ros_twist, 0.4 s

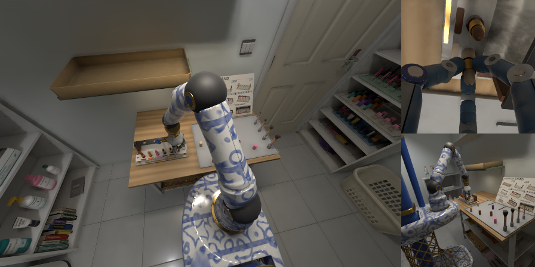R 440 191 77, 3 1 -100, 94 -35 2, 10, tips 0 -12 146, 12 6 146, -11 6 146. Base. Head -11 54. Camera 12 137 771, 58 -12 -80, -20 -98 0

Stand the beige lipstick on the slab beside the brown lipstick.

twist: {linear: {x: 0.000, y: 0.001, z: -0.022}, angular: {x: 0.00, y: 0.00, z: 0.00}}
gripper: {position: 0.000}
thumb: {thumb_x: 0.000, thumb_y: 0.000, thumb_z: 0.000}
index: {index_x: 0.000, index_y: 0.000, index_z: 0.000}
middle: {middle_x: 0.000, middle_y: 0.000, middle_z: 0.000}
cmd_vel: {linear: {x: 0.000, y: 0.000}, angular: {z: 0.000}}
head: {pan: 0.00, tilt: 0.00}
